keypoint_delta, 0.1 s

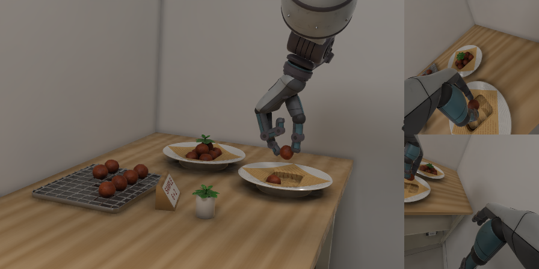R 575 243 1287, 0 100 0, -50 0 86, 119, tips 21 -14 152, 30 130 154, 6 130 155. L 211 288 1228, 26 95 -16, 82 -30 -49, 13, tips 22 -35 153, 23 -81 155, 9 -54 86. Base. Camera 384, 1 22 98, 100 -6 0

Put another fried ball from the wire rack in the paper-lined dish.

R500500500500500500499500500 L519514508497501503518495490t500497499i501503500m500500500
